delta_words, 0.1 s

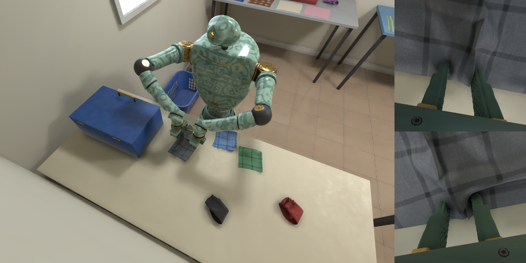R -90 947 595, 5 100 -3, -53 0 -85, 29. L 3 946 543, -12 99 8, 52 0 86, 29. Base. Camera 960, 1 83 56, 100 -1 0

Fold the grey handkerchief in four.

R down 3 near 1 close 3 L down 3 tipaway 0 close 3 B500500500
